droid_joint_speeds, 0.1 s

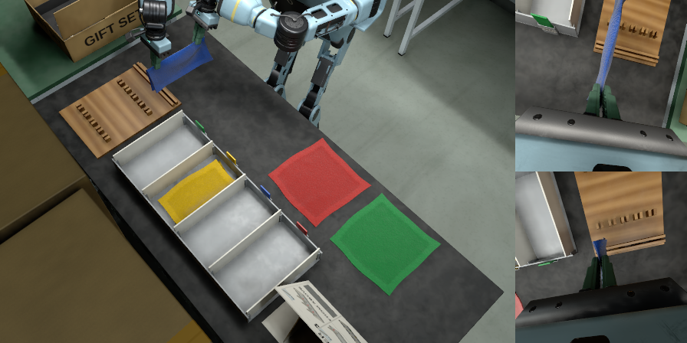R joints 114 26 -70 71 73 -101 53, 643 -207 208, 20 -4 -98, -22 -98 -1, 6. L joints 122 -12 -82 80 72 -93 78, 473 -168 207, 40 -8 -91, -21 -98 0, 7. Torso joints 425. Base. Camera 1362 757 1479, -40 -30 -87, -59 80 0

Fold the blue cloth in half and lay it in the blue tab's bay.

[0.00, 0.00, 0.00, -0.03, 0.00, 0.01, -0.02, 0.93, 0.00, -0.02, 0.00, -0.04, 0.00, 0.01, -0.02, 0.93, 0.000, 0.061, 0.068, 0.00]
